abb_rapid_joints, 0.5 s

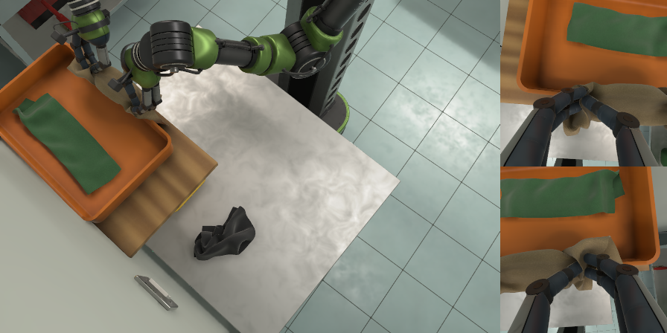R joints 6 18 117 45 -110 101, 586 -197 1244, 39 0 -92, 0 -100 0, 0, tips 0 -8 144, 12 8 146, -12 7 146. L joints -26 23 109 27 -93 118, 586 -49 1244, 39 0 -92, 0 -100 0, 0, tips 0 6 144, 12 -5 147, -12 -8 145. Torso joints 842. Base. Camera 729 413 2141, -21 -19 -96, -66 75 0
T_ROB_R: MoveAbsJ [6.2,17.5,117.0,45.4,-109.6,100.9], vmax, fine, tool0;
T_ROB_R: g_MoveTo 0.0;
T_ROB_R: Set_thumb [0.0,-8.4,144.4];
T_ROB_R: Set_index [11.5,8.4,146.3];
T_ROB_R: Set_middle [-11.5,7.1,145.7];
T_ROB_L: MoveAbsJ [-25.5,22.5,108.9,26.7,-93.2,118.2], vmax, fine, tool0;
T_ROB_L: g_MoveTo 0.0;
T_ROB_L: Set_thumb [0.0,5.5,143.5];
T_ROB_L: Set_index [11.5,-4.5,146.6];
T_ROB_L: Set_middle [-11.5,-8.0,144.7];
Set_torso [842.4];
Set_base [0.0,0.0,0.0];

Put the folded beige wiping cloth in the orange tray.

T_ROB_R: MoveAbsJ [5.5,23.4,105.8,44.7,-109.7,101.2], vmax, fine, tool0;
T_ROB_R: Set_thumb [0.0,15.0,131.3];
T_ROB_R: Set_index [11.5,-11.2,136.7];
T_ROB_R: Set_middle [-11.5,-11.3,136.5];
T_ROB_L: MoveAbsJ [-22.7,28.2,97.7,30.5,-93.2,117.7], vmax, fine, tool0;
T_ROB_L: Set_thumb [0.0,-15.2,131.3];
T_ROB_L: Set_index [11.5,15.7,136.4];
T_ROB_L: Set_middle [-11.5,6.6,137.6];
